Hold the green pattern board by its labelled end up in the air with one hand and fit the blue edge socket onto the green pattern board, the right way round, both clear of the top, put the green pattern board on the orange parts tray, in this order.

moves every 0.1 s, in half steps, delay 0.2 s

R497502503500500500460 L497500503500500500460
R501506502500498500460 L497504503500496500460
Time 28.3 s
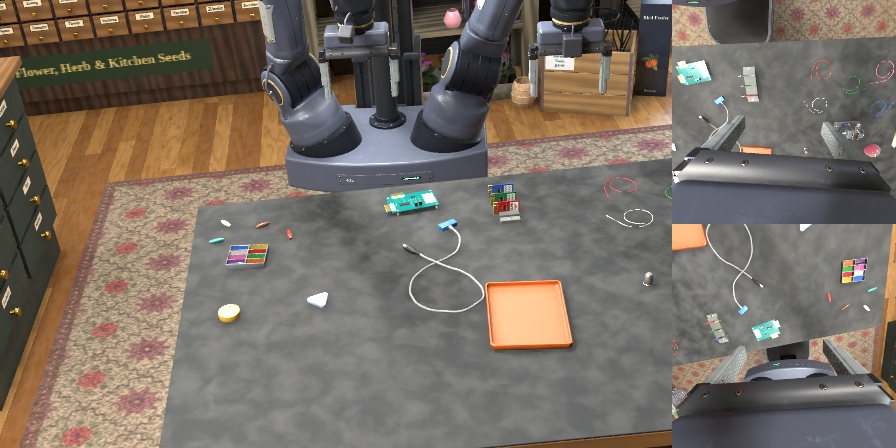C533 R498691655500600500400500508110e459648722 L591698653500600500600500492110e586647731

R506514501500496500460 L495512505501490502460
R515530497500492500460 L488526506505478505460
R524546495500488500463 L482538508508466508460
R532560493500484500500 L477550509510454509460
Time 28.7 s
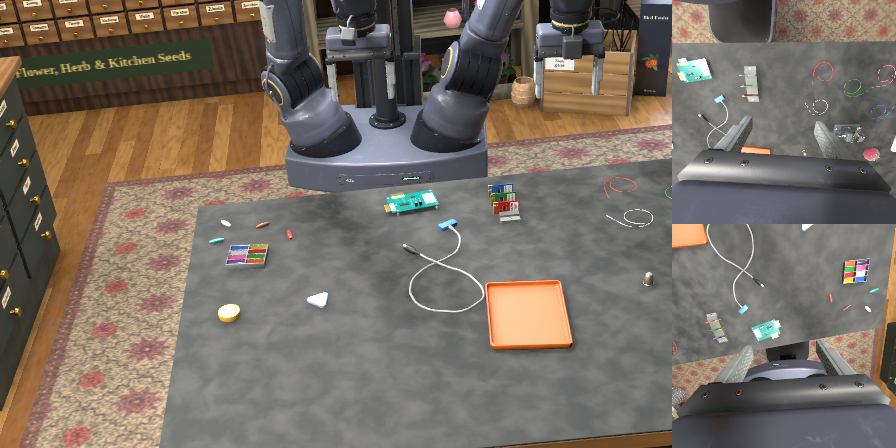C533 R499693655500600500400500506083e459648721 L591699654499600501600501497082e586647732

R537568492498482500500 L475556511510448510460
R541572491498480500500 L475560511512444511471
R541570491498480500500 L475558511512446511500
R541572491500480500500 L473560510512444511500
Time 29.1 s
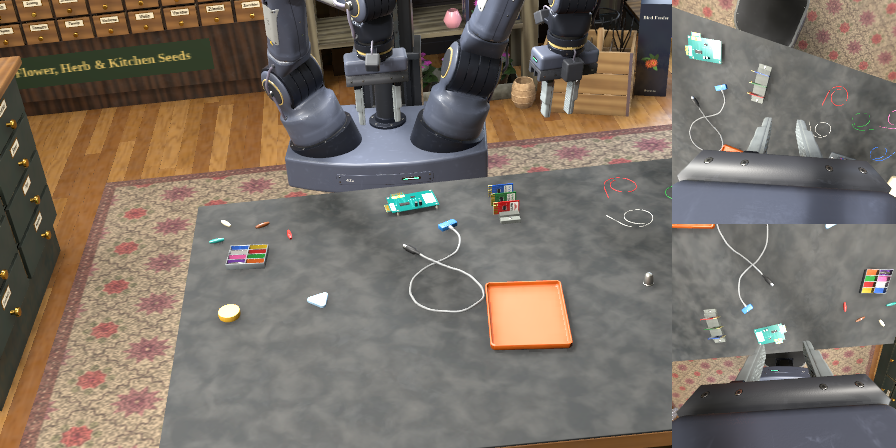C533 R506706653500600500400500495053e462649718 L586710655490599507595507531028e586648730

R539572491500480498500 L473558510511444513500
R539572491500480498500 L471558510511444513500
R541572491498478500500 L472560508512444511500
R541572493498480500500 L473558508512444511500
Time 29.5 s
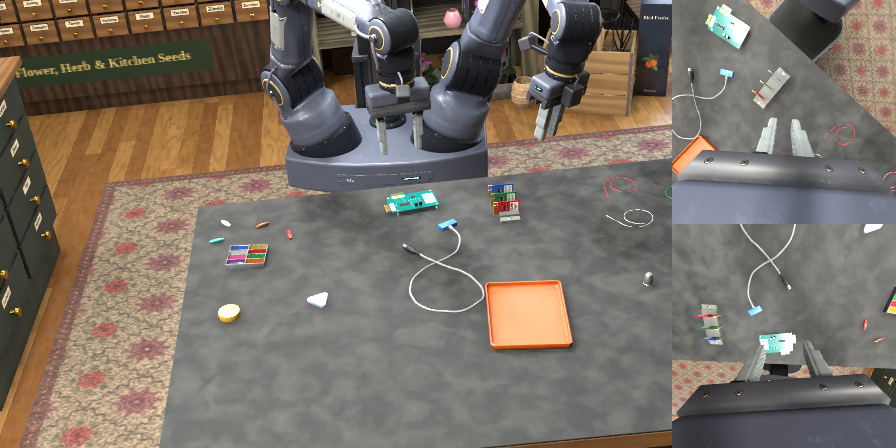C533 R515720650500600500402500480053e467653713 L581722657479597509574510566020e586648728

R541572493498480500500 L473558508512444511500
R539572491500480500500 L473558508511444513500
R541572491500480500500 L472560506511444513500
R539570491499480498500 L476556507510446510500
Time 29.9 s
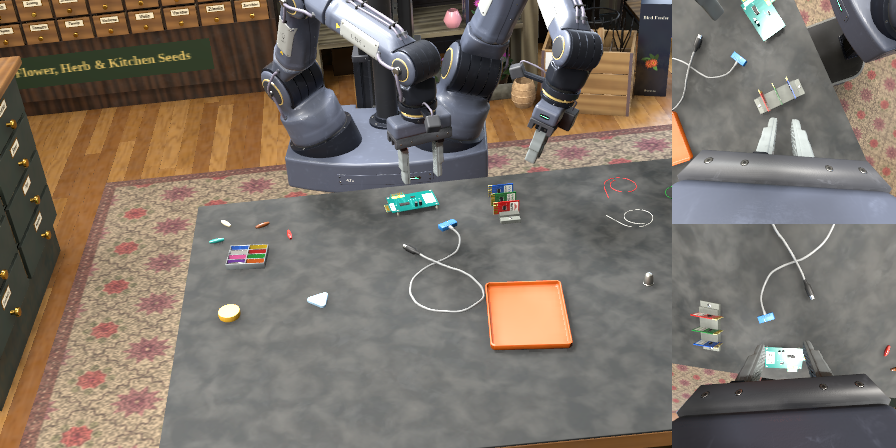C533 R524735648500600499406499466053e473658707 L576734658468594507541507591020e586649726

R535562492499482498500 L476550505510452509500
R526550494498486500500 L480540506508460508500
R517532496498492500500 L489526504505474505500
R508516500498496500500 L493514503501488502500
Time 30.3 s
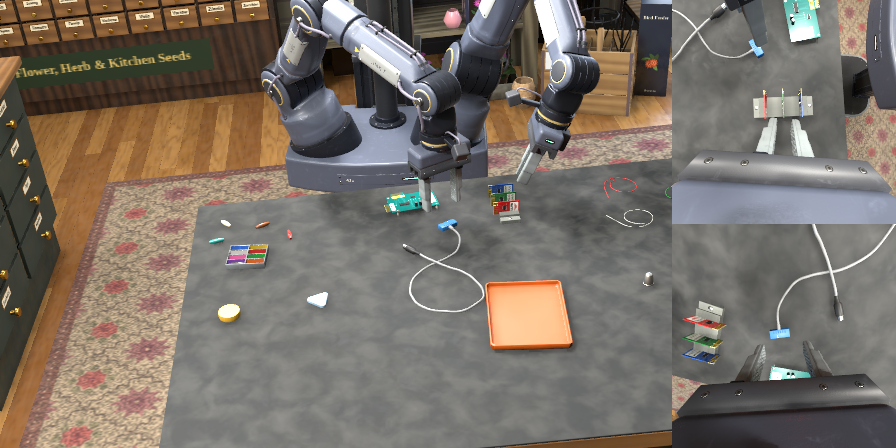C533 R532749646500600500412500453053e480665701 L571746659459591501504501600020e587649724

R501506502500498500500
L498502501500500500500
hold
hold
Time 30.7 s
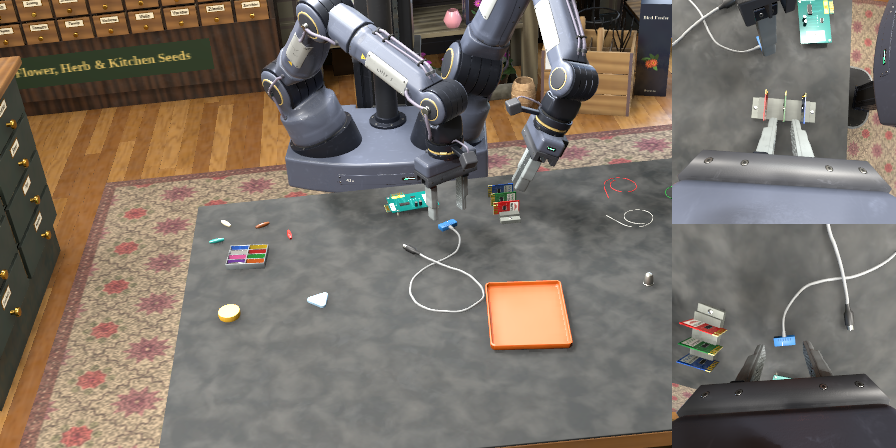C533 R534752645500600499413499450053e483668699 L570748659457590498496500600020e587650723

R498502501
hold
R495502503 L497502503
R495502503 L497502505
hold
L498500501
hold
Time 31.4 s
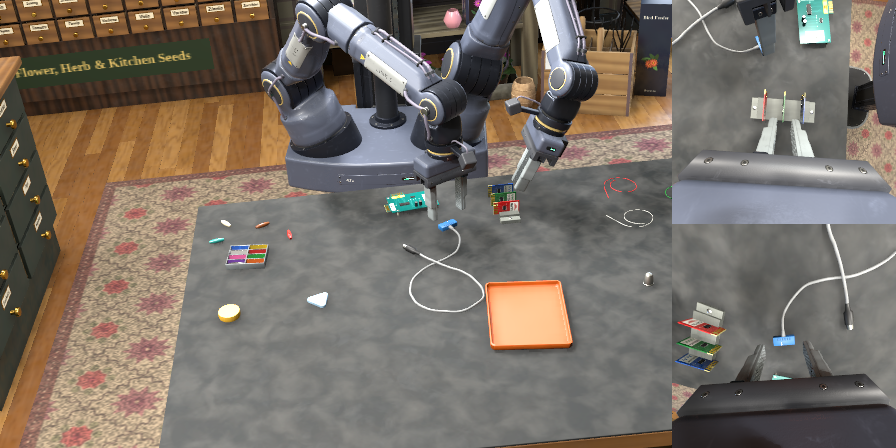C533 R534752646500600499413499450053e482667699 L570748659457590499496500600020e587650723

R500502502 L498502501
R500508502 L495508503
R500516502 L491514502
R498528501 L486524499
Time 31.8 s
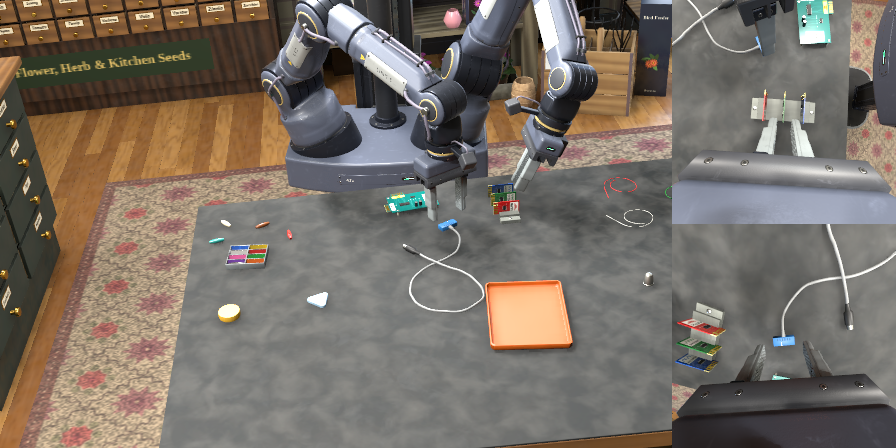C533 R534752645500600499413499450053e482668699 L569748659457590498496500600020e587650723

R498534500500500498500 L482530498
R498532501 L484528500
R500522502502500500460 L489520502499498498480
R499510504500500500460
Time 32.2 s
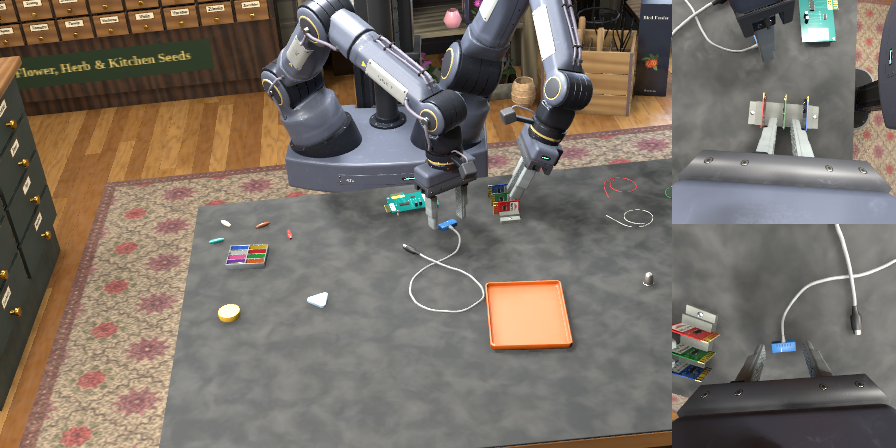C533 R534758645500600499413500451053e483669698 L567753659457590499496500600020e587651720

R500502502500500500460
hold
R500500502500500500460
hold
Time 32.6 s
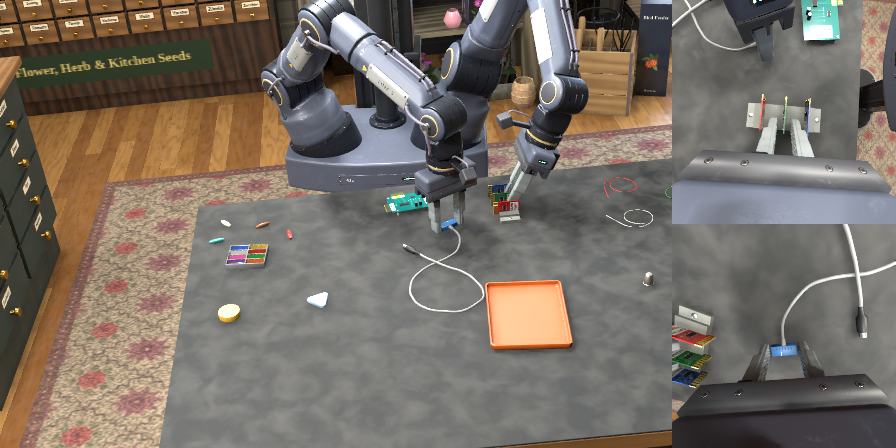C533 R534760645500600500413500451035e484670697 L566755659458591498495500600018e587651719

L498500501
R498490501 L498490501
R498478501 L498478501
R500460502499502498500 L498460501500500502500
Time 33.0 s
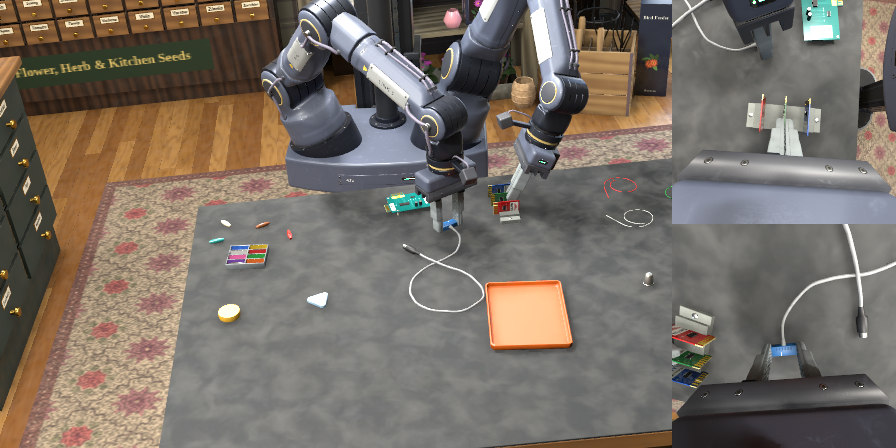C533 R534760645500600500413500451034e484670697 L566755659458591498495500600001e586651719

R502448500497504493500 L496450501501494504500
R505448495496512483500 L488454499506484512500
R507456489494520474500 L478468497512472519500
R511466486490528463500 L473480494516462526500
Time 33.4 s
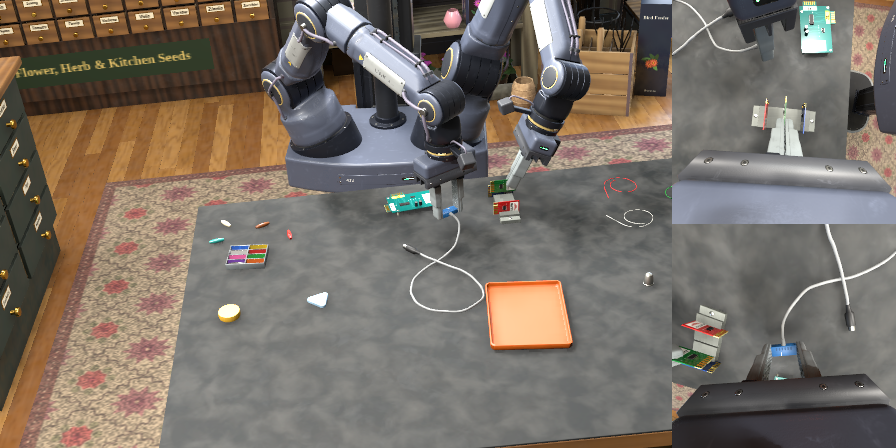C533 R535751645503600499412502452034e482667699 L566746659456590497492499600000e586649723

R516472485488532456500 L471488493518456531500
R514474483487536452500 L468492495519452533500
R513472480487536452500 L471492493519452533500
R513472480487534452500 L471490491519452531500
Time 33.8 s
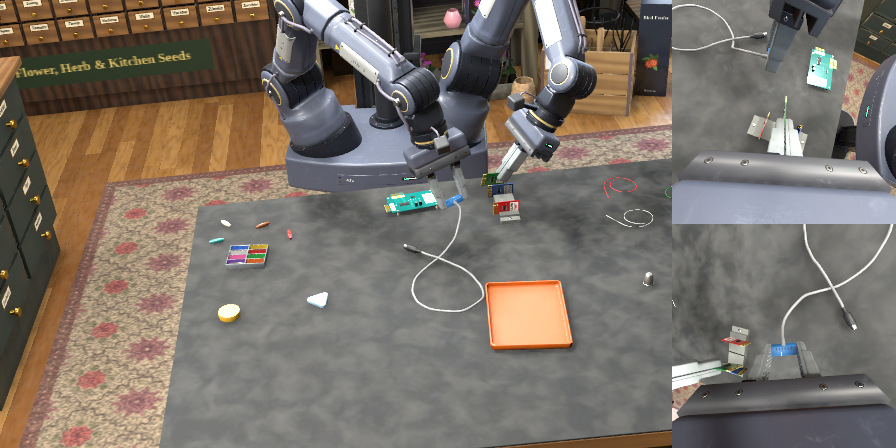C533 R537744642529595488408525470034e472661702 L560742657441580492466484593000e587649724

R515472481486534454500 L472490489518452531500
R513470480487536452500 L472490489517452533500
R512470484488534452500 L472490489517452533500
R509476490489530458500 L474492488516458528500
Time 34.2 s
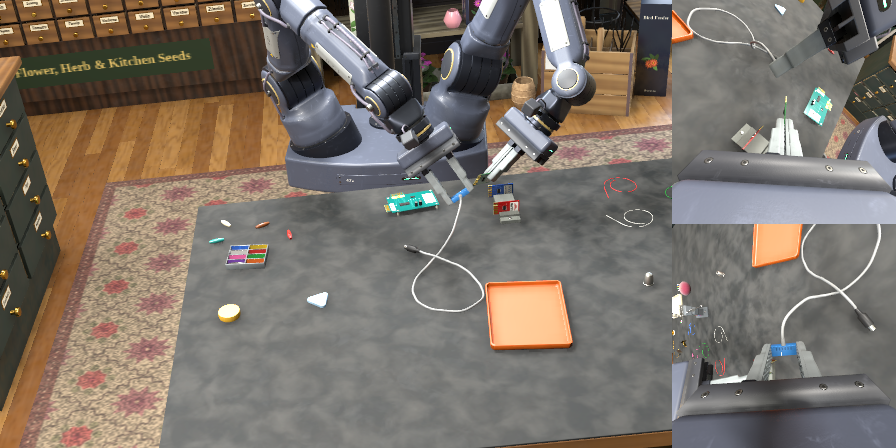C533 R541738637554578469416553490034e462657705 L554740655428567479443462573000e587650725

R509482498491524467500 L478492487513468522500
R510492509492516480500 L485494486507480512500
R507500514 L490494490503490505500
R507504514499502498500 L493496494
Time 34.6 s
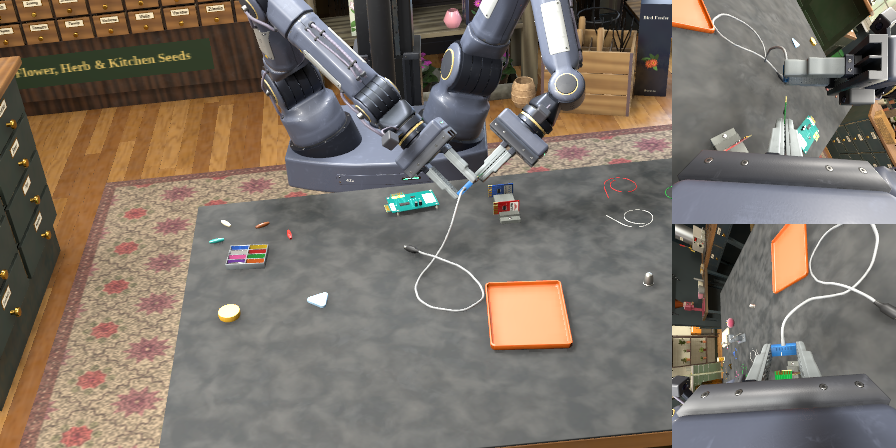C533 R543733635565560453433574501034e454657705 L550738651425556466435443551000e588649725

R502504509 L497498497
R501502506
L498502501
hold
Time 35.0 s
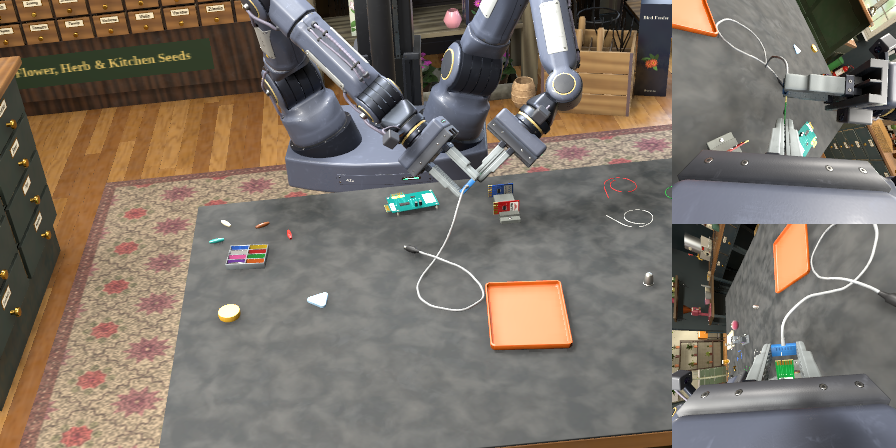C533 R544733637565558451434575501034e455656706 L549737650425555464434442548000e588649725

hold
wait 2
R500502508
R501504513
R501504513502498499500
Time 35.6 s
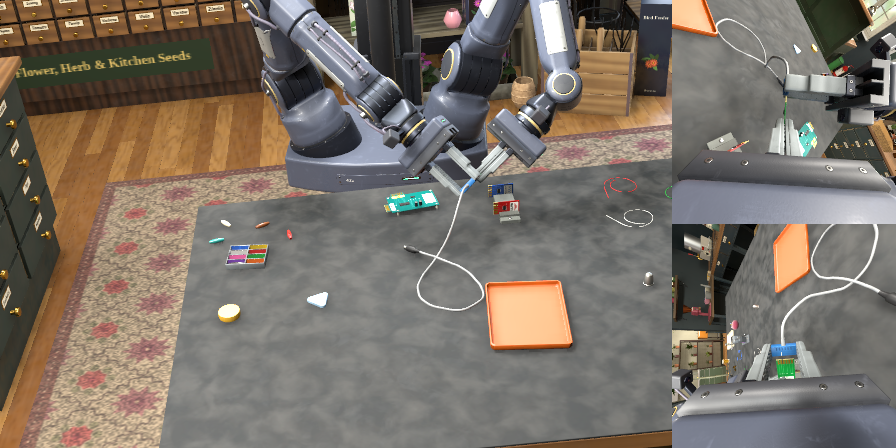C533 R544733638565558451434575501034e455656706 L549737650425555464434442549000e588649725

R501504513
R503506513
R506508518
R507508522502498499500
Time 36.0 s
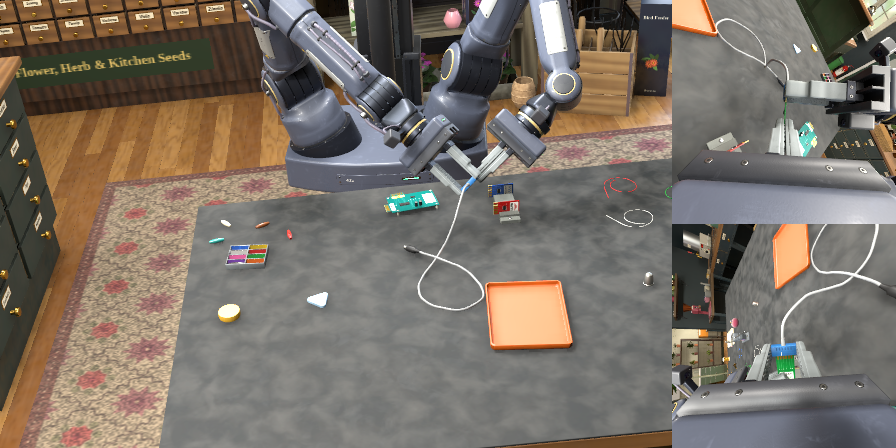C533 R545734640566558452435576502034e455656706 L549737650425555464434442549000e588649725

R510510527504498499500
R512510529506496499500
R513512532
R512510529
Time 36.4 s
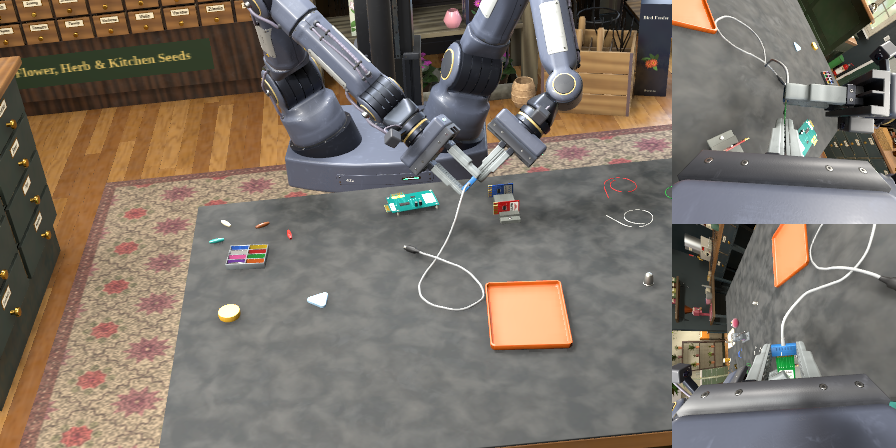C533 R546735641565557451435576503034e456656707 L549738651425556465434442549000e588649725

R508508520
R503502507502496500500 L494496490
R496498493498496501500
R494496490
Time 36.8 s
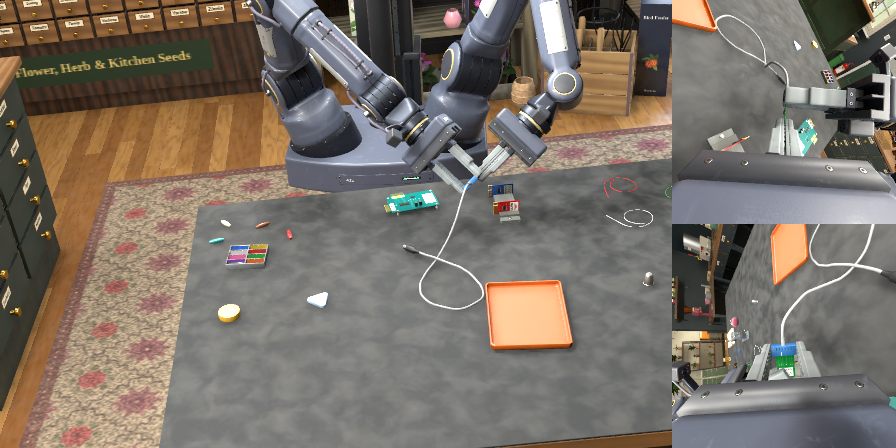C533 R546735643566558451435576503034e456655707 L549738651425556466434442549000e588649726

R494498492
hold
hold
hold
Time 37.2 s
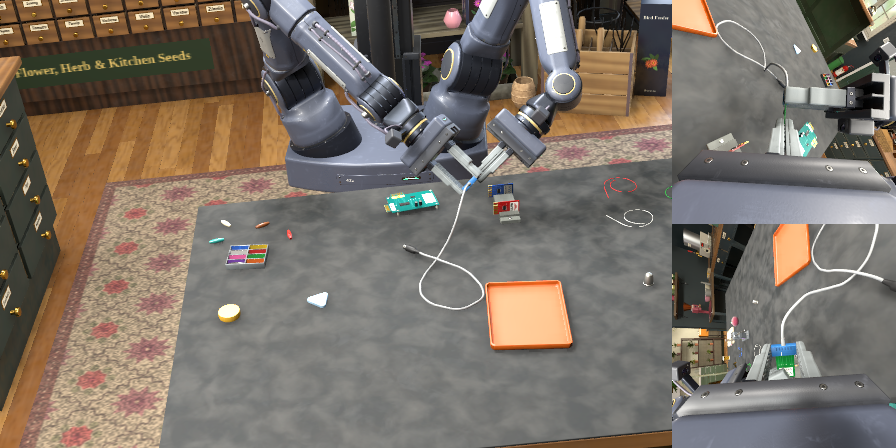C533 R546734641566558452435576501034e455656706 L549737650425555464434442549000e588649725

R498500501500502500519
R499502504
hold
R497500505
R490494510
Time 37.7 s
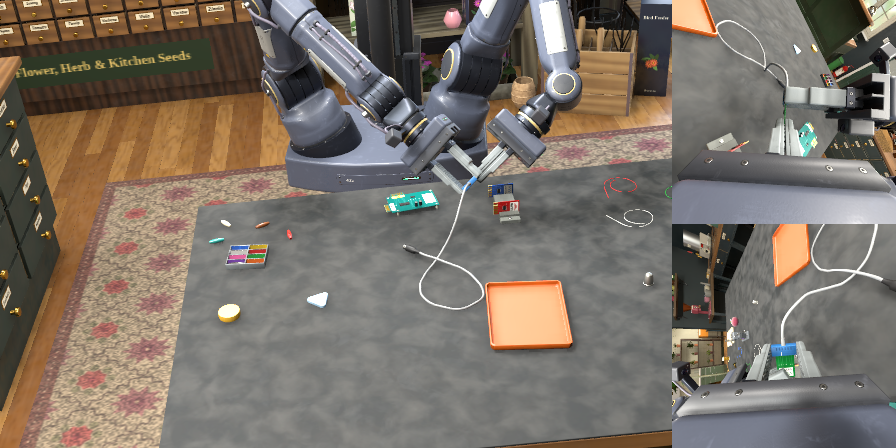C533 R546734641566558452435576502034e455656707 L549737650425555464434442549000e588649725

R478484517 L499500496
R457470527 L503502478502498499500
R437462535 L506502454507496496500
R419464532 L509504424510494492500
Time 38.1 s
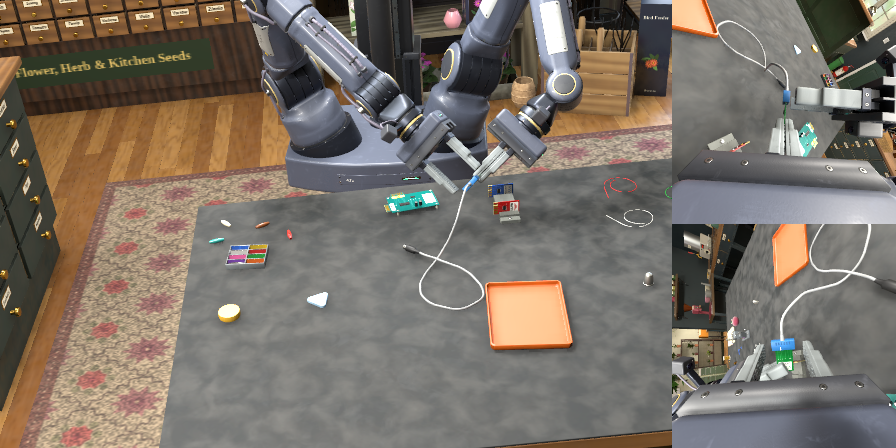C533 R543732643566558452435576502053e454654709 L549737649425555464434442548000e588650725

R414470527 L514504403512494491500
R411476522 L517506391515492489500
R411478522 L517506391515492489500
R421482521 L517510391515492489500
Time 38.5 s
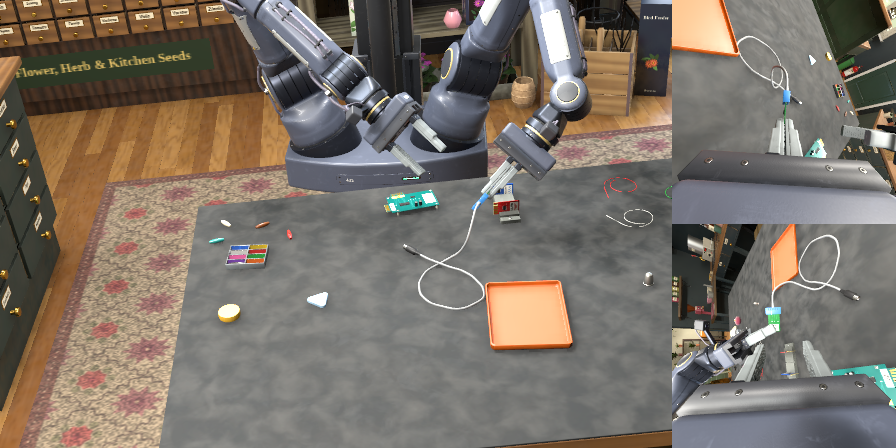C533 R526724649566558451435576502053e439651719 L552738632429562466429442541000e586653715

R435484516 L519516390515490489500
R461492509 L519526391513490489500
R480496506 L518536393512492491500
L518544395512492491500
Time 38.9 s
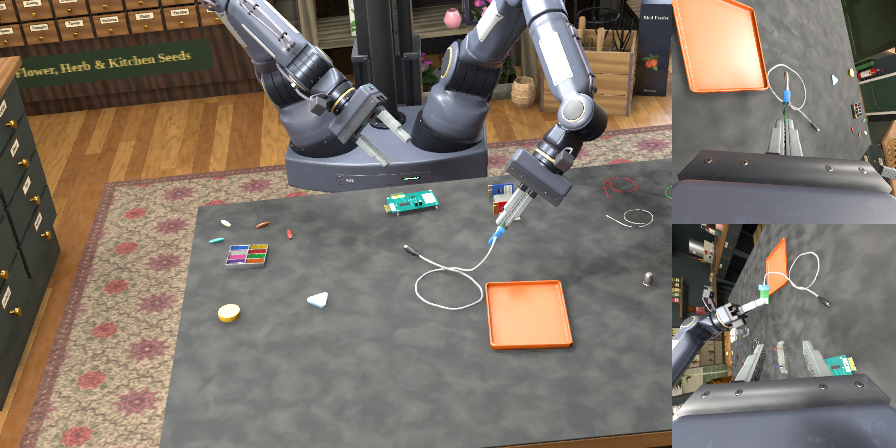C533 R511721653566558451435576502053e425651729 L556740609437571470423444530000e582661697

L516544403512492491500
L512540429510494492500
L508534459505496495500
L504528482
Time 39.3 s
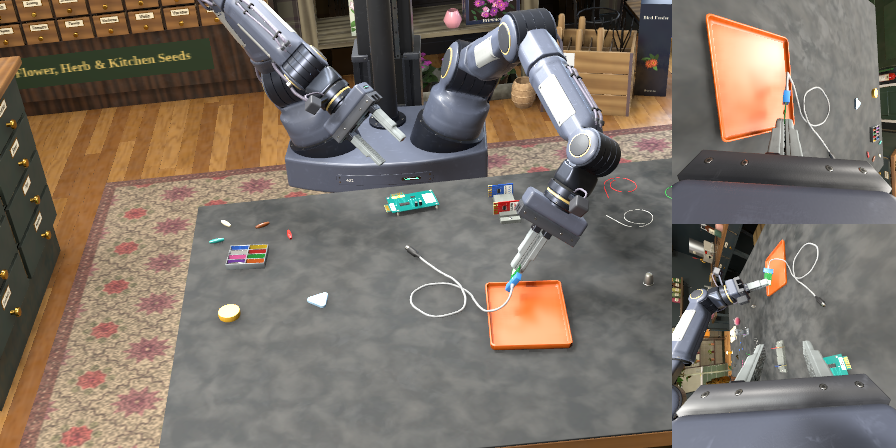C533 R510720653566558452435576502053e423651731 L559749588443578475418447521000e576680678

L501522496
L500514500
R498502501 L501508502500500500512
hold
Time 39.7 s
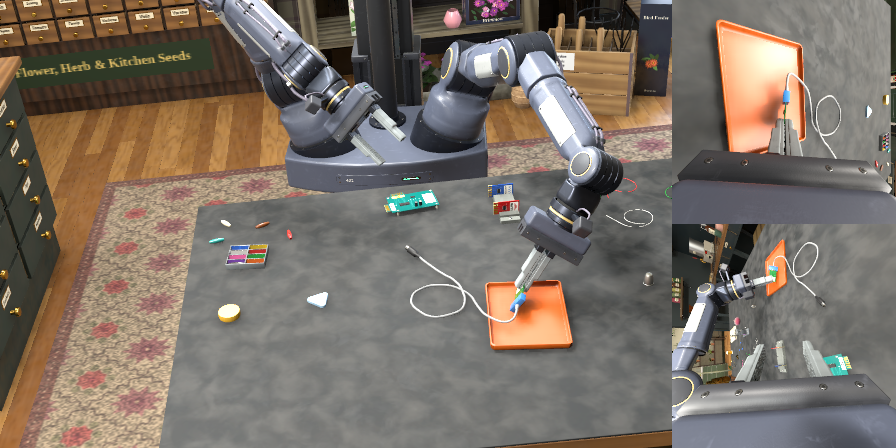C533 R510720653566558452435576502053e423651731 L560754584444579475417448519000e575689673

hold
hold
hold
hold
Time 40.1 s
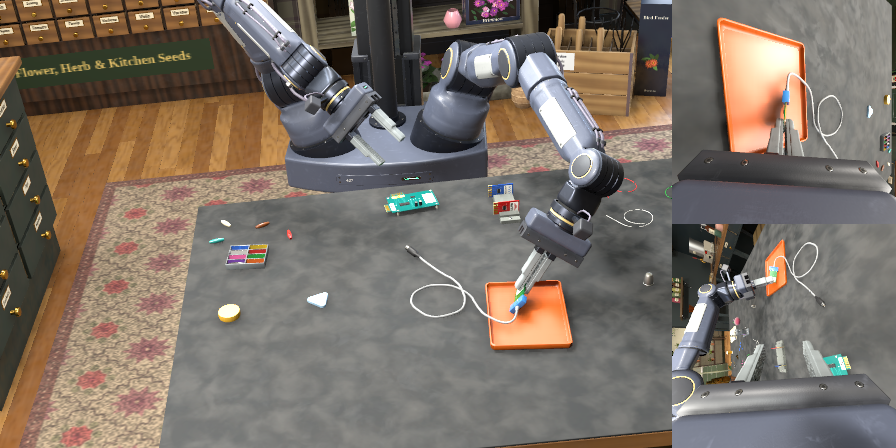C533 R510720653566558452435576502053e423651731 L560755584444579475417448519010e576689673

L500498502
L505492505
L512480509
L524456520
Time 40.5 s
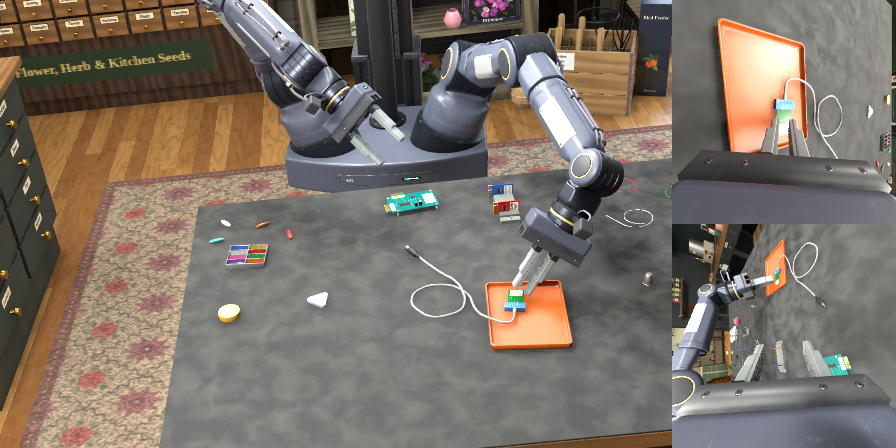C533 R510720653566558452435576502053e423651731 L560754584444579475417448519013e576689673

L534434532
L531420544
L524418549
L513434542500500500500
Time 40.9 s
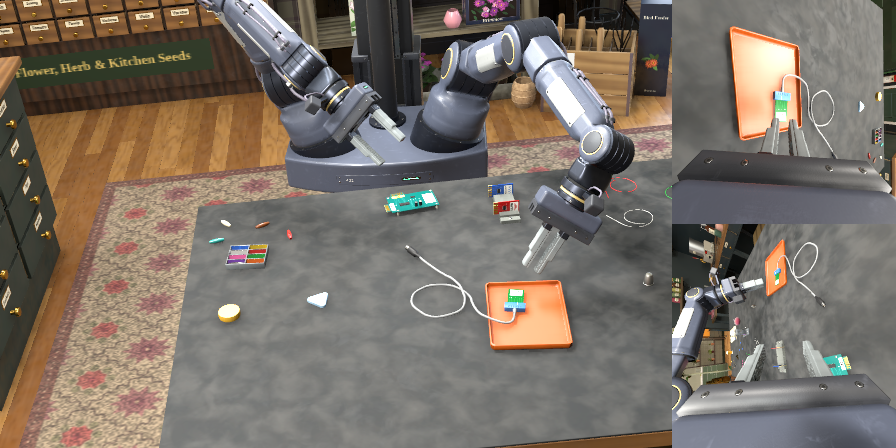C533 R510720653566558452435576502053e423651731 L566744589445579475417448519013e578683676

L507456530
L503480515
hold
hold
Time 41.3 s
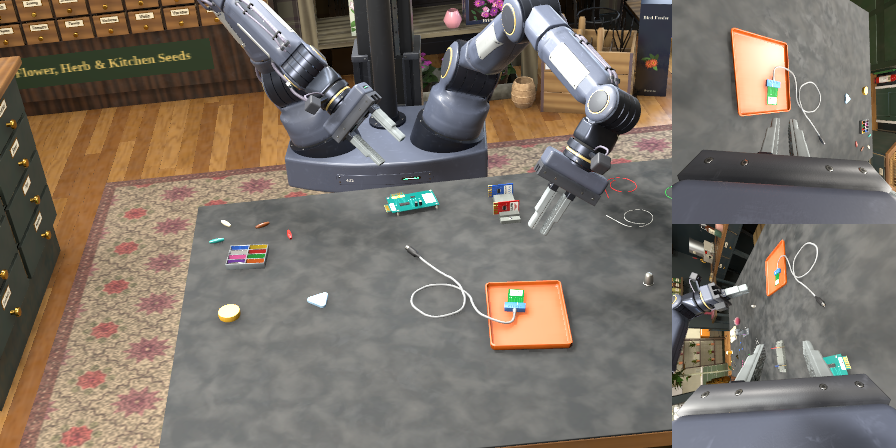C533 R510720653566558452435576502053e423651731 L569731596445579475417448519013e579673684

hold
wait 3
R501500504
hold
hold
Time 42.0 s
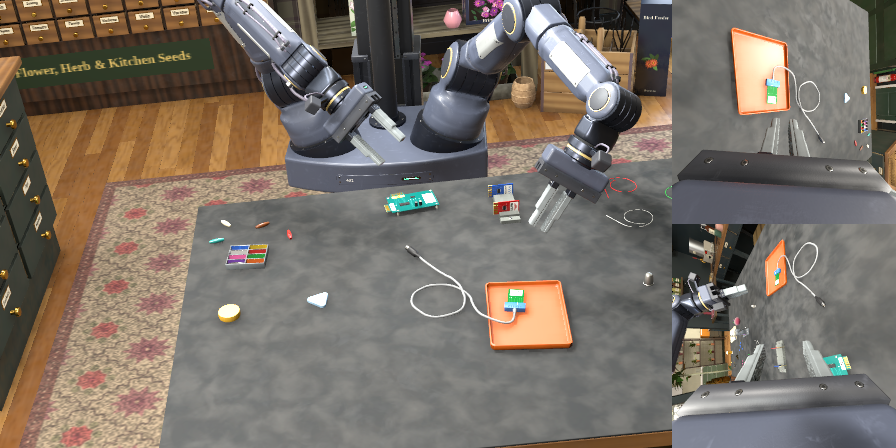C533 R510720653566558452435576502053e423651731 L569731596445579475417448519013e579672685

hold
hold
hold
hold
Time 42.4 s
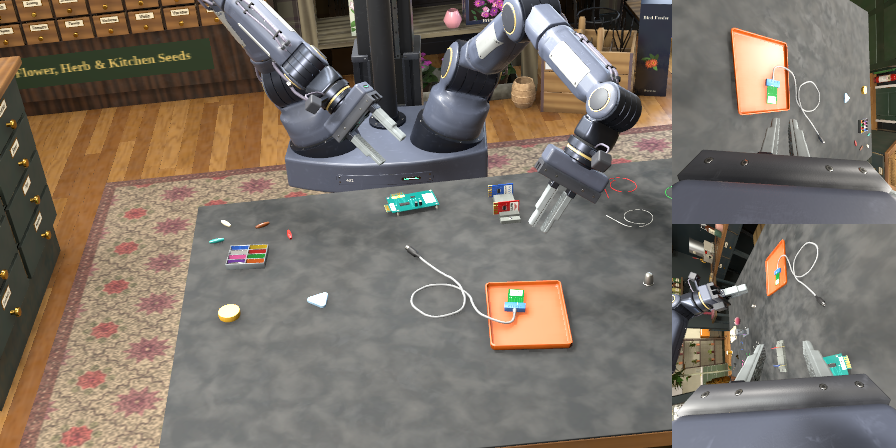C533 R510720653566558452435576502053e423651732 L569731596445579475417448519013e579672685

hold
hold
hold
hold
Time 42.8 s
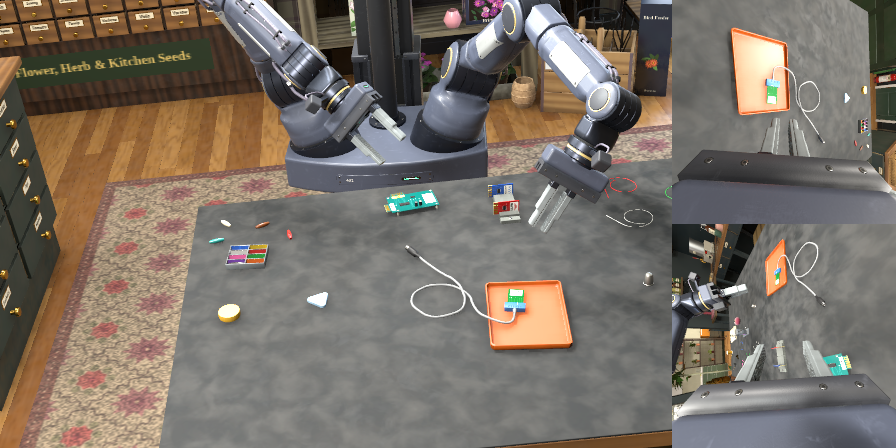C533 R510720653566558452435576502053e423651732 L569731596445579475417448519013e579672685

done
